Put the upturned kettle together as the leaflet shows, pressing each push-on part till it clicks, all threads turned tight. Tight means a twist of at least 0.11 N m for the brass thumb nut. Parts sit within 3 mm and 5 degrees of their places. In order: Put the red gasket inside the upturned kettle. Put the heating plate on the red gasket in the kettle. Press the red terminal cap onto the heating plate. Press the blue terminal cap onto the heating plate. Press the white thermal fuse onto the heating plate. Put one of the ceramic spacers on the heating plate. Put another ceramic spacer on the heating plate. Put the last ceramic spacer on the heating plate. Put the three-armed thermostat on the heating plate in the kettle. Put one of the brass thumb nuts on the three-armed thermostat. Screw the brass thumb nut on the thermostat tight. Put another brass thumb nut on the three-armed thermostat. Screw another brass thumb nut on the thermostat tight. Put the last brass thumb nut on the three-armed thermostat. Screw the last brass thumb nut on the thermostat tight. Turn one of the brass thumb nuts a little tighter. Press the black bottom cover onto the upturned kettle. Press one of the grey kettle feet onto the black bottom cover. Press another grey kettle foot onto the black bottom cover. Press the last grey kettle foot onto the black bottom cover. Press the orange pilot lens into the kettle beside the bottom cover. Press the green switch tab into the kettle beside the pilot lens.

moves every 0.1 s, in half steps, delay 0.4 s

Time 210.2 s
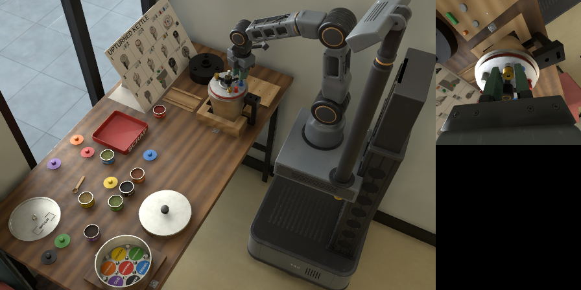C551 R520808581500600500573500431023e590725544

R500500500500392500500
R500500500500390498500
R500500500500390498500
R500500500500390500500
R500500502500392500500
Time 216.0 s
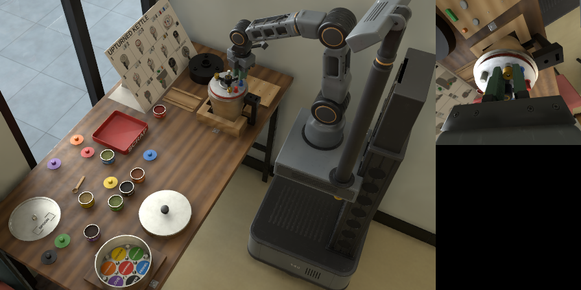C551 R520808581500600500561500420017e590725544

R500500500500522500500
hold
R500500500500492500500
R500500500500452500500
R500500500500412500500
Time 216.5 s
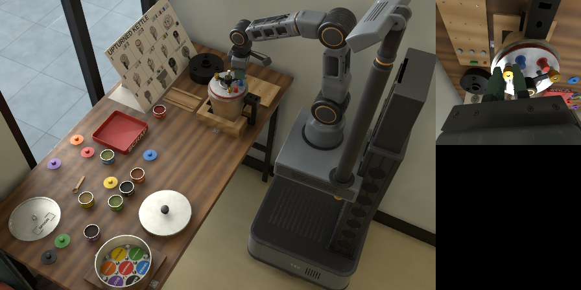C551 R520808581500600500476500403017e590725544

R500500500500394500500
R500500500500392500500
R500498500500390500500
R500498500500390500500
R500500500500390500500
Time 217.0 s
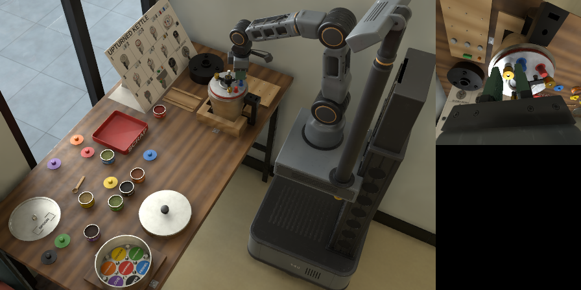C551 R520808581500600500509500400023e590725544

R500500500500390500500
R500500500500392500500
R500500500500392500500
R500500500500390500500
R502500500500390500500
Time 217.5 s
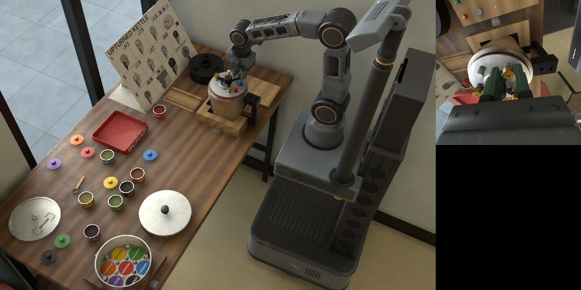C551 R520808581500600500590500457023e590725544

R502500500500390500500
R500500500500390500500
R500500500500390498500
R500500500500392498500
R500500500500392500500
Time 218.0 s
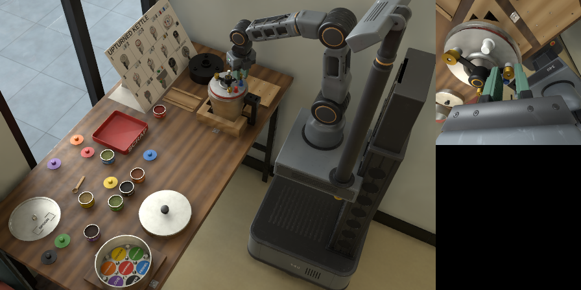C551 R520808581500600500583500556023e590725544

R500500502500390500500
R500500502500390500500
R500500500500390500500
R500498500500390500500
R500498500500392500500
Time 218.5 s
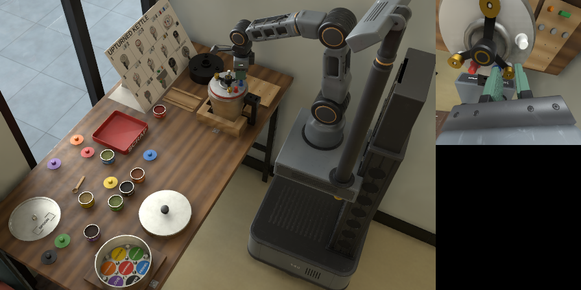C551 R520808581500600500494500600023e590725544

R500500500500392500500
R500500500500390500500
R500500500500390500500
R500500500500390500500
R500500500500390500500
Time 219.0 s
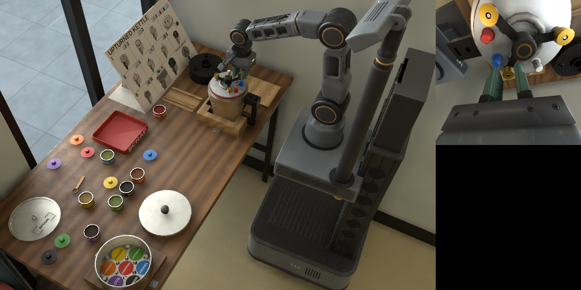C551 R520808581500600500410500545023e590725544

R500500500500398500500
R500500500500438500500
R500500500500478500500
hold
R500500500500500500476
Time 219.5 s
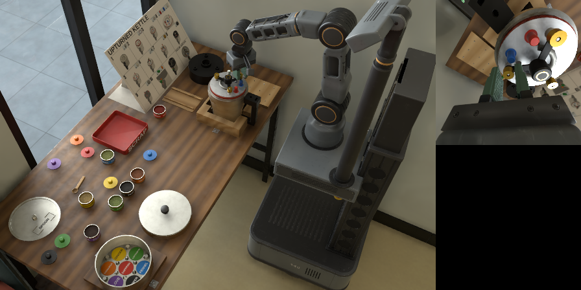C551 R520808581500600500417500445023e590725544

hold
hold
hold
hold
hold
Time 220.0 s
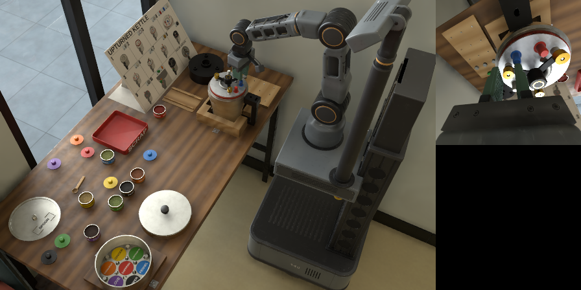C551 R520808581500600500436500424023e590725544

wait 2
R500500500500546500500
R500500500500594500500
R500500500500610500500
R500500500500610500500
R500500500500608500500
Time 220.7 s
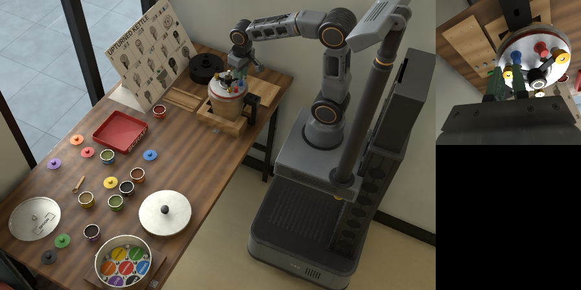C551 R520808581500600500435500424016e590725544

R500500500500608500500
R500500500500610500500
R500500500500610500500
R500500500500610500500
R500500500500610500500
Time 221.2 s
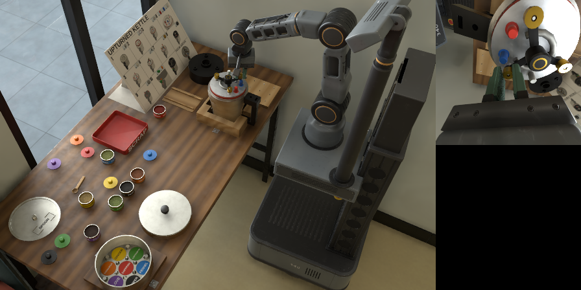C551 R520808581500600500401500510016e590725544

R500500500500610500500
R500500500500610500500
R500500500500608500500
R500500500500608500500
R500500500500610500500
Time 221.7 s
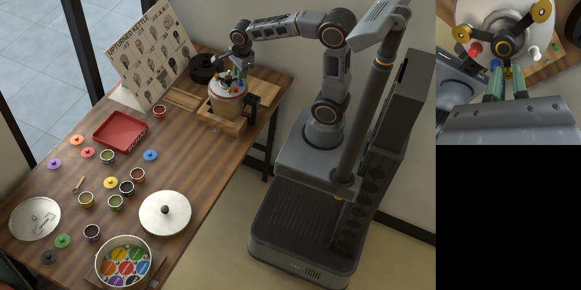C551 R520808581500600500459500591016e590725544

R500500500500610500500
R500500500500610500500
R500500500500610500500
R500500500500610500500
R500500500500610500500
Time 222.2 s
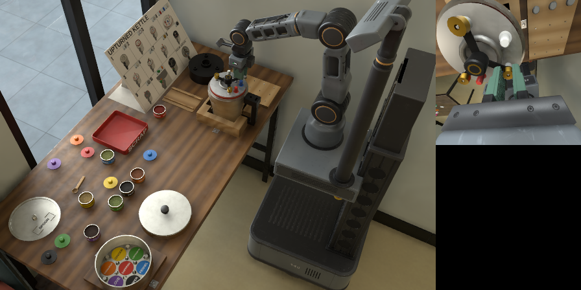C551 R520808581500600500558500582016e590725544

R500500500500610500500
R500500500500610500500
R500500500500608500500
R500500500500610500500
R500500500500610500500
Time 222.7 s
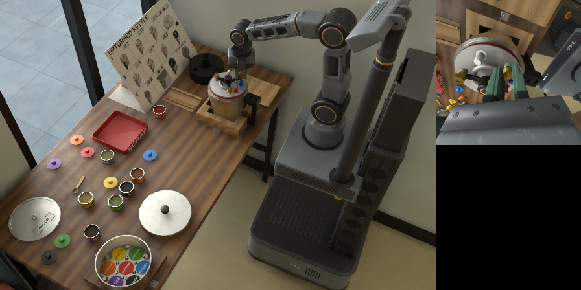C551 R520808581500600500600500491016e590725544

R500500500500608500500
R500500500500608500500
R500500500500602500510
R500500500500564500507
R500500500502522500500
